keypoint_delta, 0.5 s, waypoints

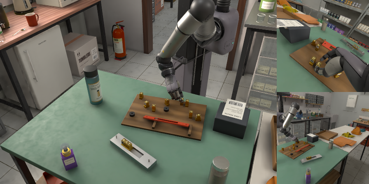R 163 704 892, 47 87 -10, -20 -1 -98, 14, tips 13 21 104, 13 58 106, 6 37 62, -8 34 56. Base. Camera 749, -3 59 80, 100 5 0

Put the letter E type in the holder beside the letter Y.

R500509500500500504498500496t500500500i500500499m500499500r501500500 B500500500
